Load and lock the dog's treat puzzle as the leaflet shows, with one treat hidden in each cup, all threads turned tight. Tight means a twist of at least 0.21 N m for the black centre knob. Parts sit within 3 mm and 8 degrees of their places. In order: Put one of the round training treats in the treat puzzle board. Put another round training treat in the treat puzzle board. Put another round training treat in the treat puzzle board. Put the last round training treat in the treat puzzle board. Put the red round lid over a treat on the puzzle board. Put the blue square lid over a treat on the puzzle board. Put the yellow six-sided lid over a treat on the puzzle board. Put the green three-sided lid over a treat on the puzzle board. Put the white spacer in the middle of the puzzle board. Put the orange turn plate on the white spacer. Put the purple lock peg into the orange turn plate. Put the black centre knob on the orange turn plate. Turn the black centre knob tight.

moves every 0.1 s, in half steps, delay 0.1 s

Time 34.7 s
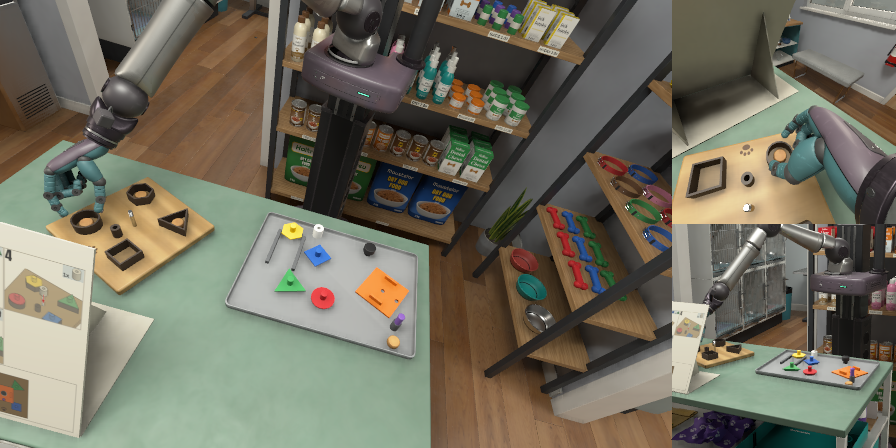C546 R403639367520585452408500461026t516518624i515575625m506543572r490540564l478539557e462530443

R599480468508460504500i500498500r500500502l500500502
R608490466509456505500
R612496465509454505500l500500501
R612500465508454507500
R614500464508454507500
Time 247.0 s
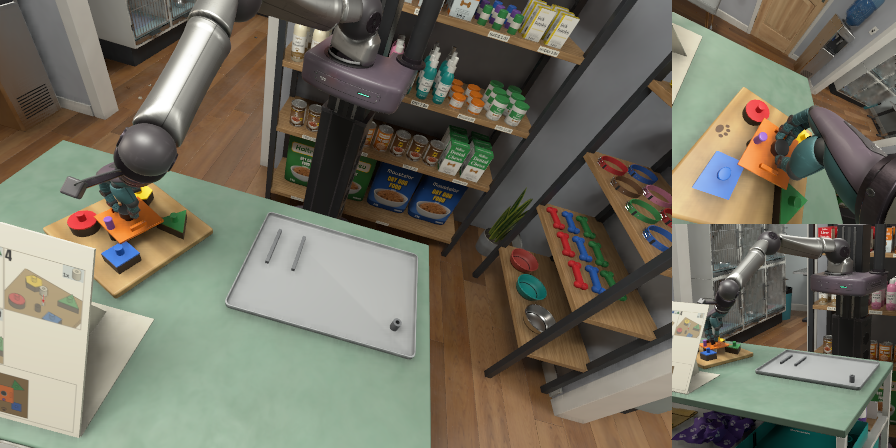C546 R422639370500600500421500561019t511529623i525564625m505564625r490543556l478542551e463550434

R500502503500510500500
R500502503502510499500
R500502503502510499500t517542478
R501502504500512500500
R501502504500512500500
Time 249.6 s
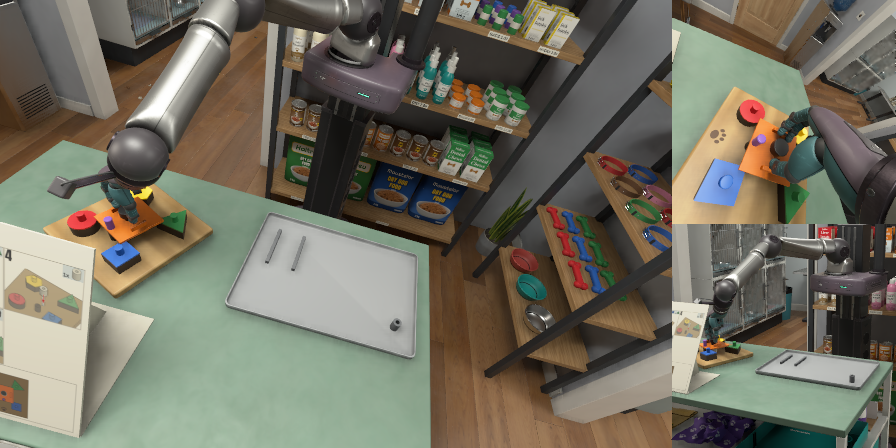C546 R422639370500600501429500570041t516519624i524576625m506574625r490541559l478541554e465553431

Rr500500502
Rt499501500l501499503
Rr500500502
Rr500500502l500500502
Rr500500502
Rr500500502
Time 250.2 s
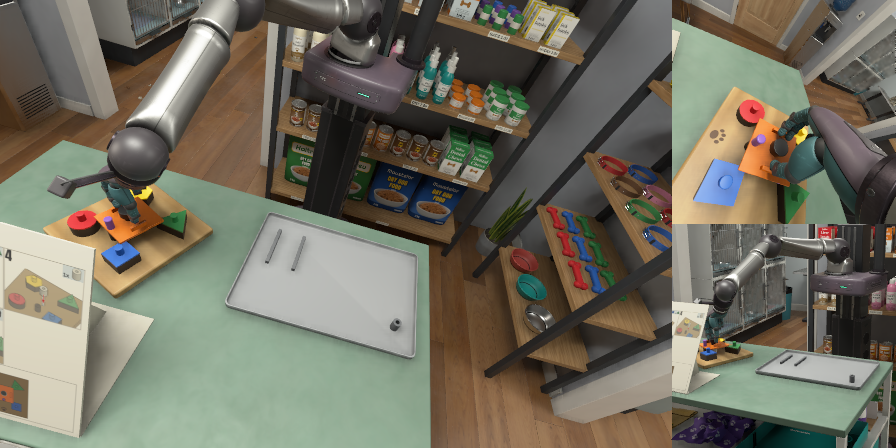C546 R422639370500600501429500570041t515519624i524575626m506575625r490541564l478539559e465553431

R501494502t500495500i500505500m500505500
R498484501
R498468501499502498500
R500450503
R507434509
R516418520
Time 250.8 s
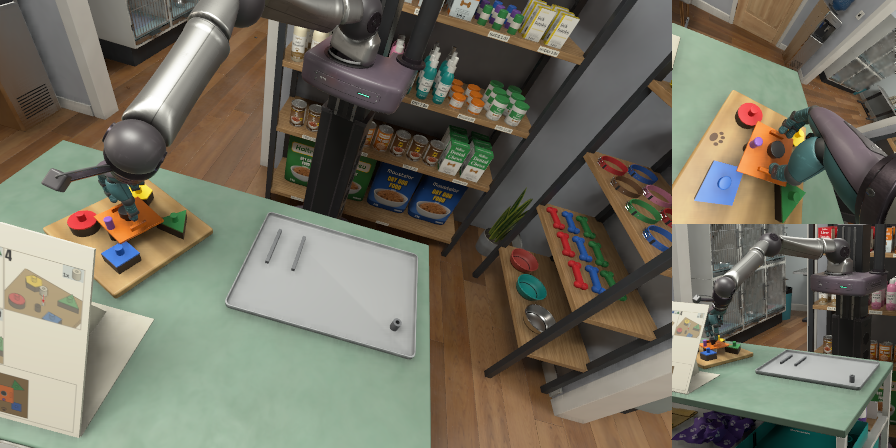C546 R421633370501600500429500571050t515514624i524579626m506580625r490541565l478539560e464549433

R531414537
R547414557
R561422571
R569432581
R569444581
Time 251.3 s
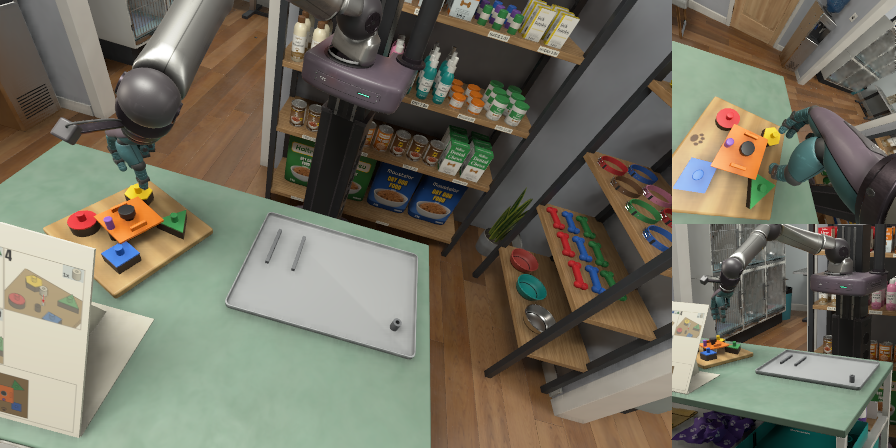C546 R430616379500600500429500571050t515514624i524579626m506580625r490541565l478539560e461530445

R562454573
R554462562
R543470548
R532478534
R519488521
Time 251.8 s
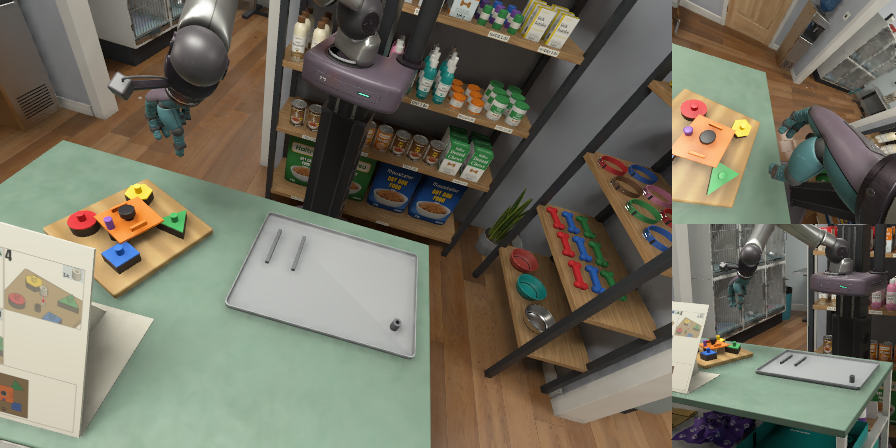C546 R441608392500600500429500571050t515514624i524579626m506580625r490541565l478539560e462519454

hold
R504498505500500500500
hold
hold
hold
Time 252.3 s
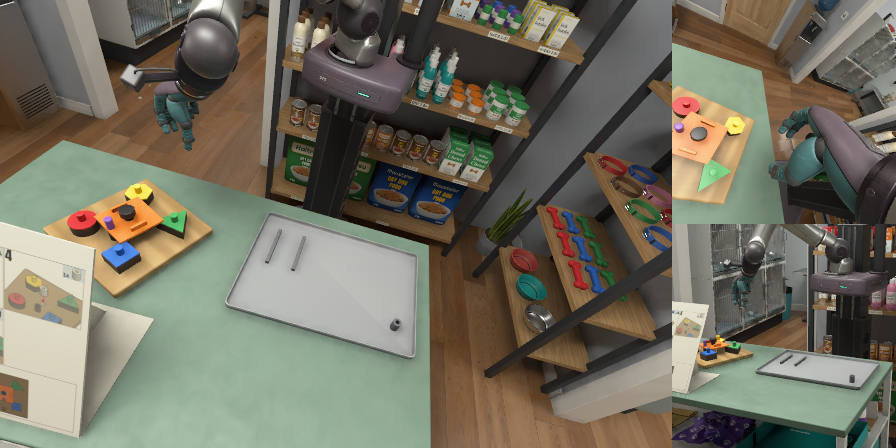C546 R443607394500600500429500571050t515514624i524579626m506580625r490541565l478539560e462516456

hold
hold
hold
hold
hold
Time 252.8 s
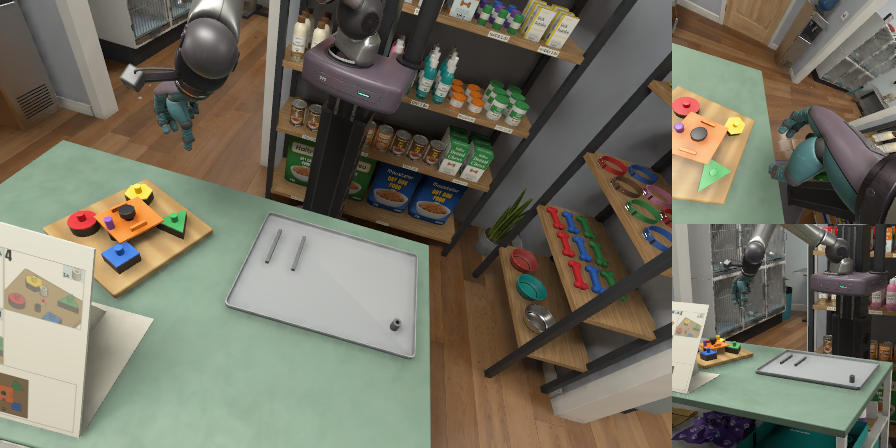C546 R443607394500600500429500571050t515514624i524579626m506580625r490541565l478539560e462516456

done
